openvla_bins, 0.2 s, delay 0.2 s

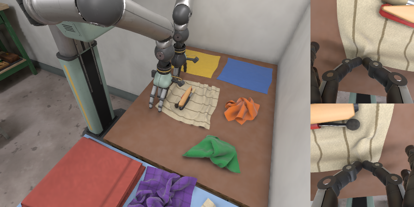R 38 -30 862, 1 72 69, -48 61 -63, 0, tips 0 -9 145, 23 78 145, 0 7 147, -23 77 145. L 116 -140 973, 2 71 70, -37 66 -66, 0, tips 0 9 145, 23 -78 145, 0 -7 147, -23 -87 141. Base. Camera 1429, -2 -71 -70

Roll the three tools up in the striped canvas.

130 125 124 129 124 129 0 128 128 128 128 128 128 128 128 128 128 128 128 130 126 124 131 130 134 1 128 128 128 128 128 128 128 128 128 128 128 128 128 128 128
